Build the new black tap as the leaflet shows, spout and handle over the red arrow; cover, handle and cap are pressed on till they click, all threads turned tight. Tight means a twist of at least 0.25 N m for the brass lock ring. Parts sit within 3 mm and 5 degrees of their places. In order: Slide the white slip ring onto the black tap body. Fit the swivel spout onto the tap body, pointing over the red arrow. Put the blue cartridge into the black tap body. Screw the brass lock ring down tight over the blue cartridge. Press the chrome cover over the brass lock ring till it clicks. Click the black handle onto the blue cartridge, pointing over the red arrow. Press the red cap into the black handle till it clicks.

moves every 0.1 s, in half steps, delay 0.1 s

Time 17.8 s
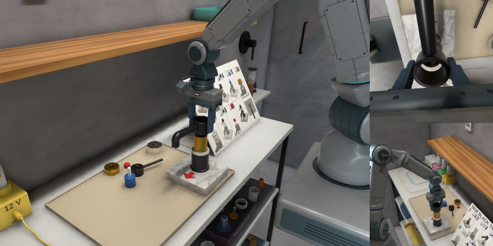C525 R512601452500600500421500561056e567487410

R499512498
R500510500
R502508499
R500504500
hold
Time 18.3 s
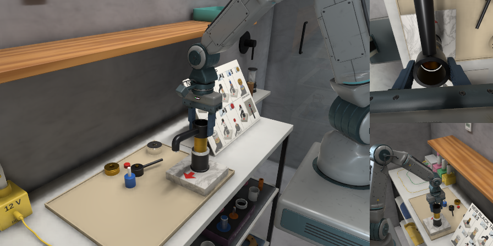C525 R512603452500600500421500561056e565488411

hold
R500498500
R500494500
hold
R499494498
R499500498
R499502498
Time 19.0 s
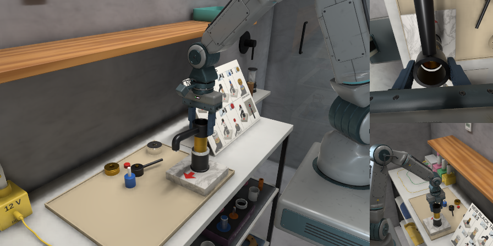C525 R512602452500600500421500561056e566487410

R502506499
R500504500
R500502500
hold
hold
